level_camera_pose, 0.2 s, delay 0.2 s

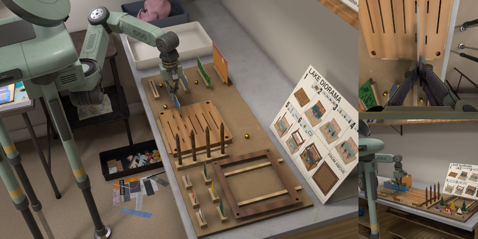R -112 1018 1414, 1 100 -3, -96 0 -26, 2. Base. Camera 1126, -6 63 77, 100 9 0
R472755604501600497404500474002 B500500500

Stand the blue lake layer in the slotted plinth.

R485753582501600495404500474000
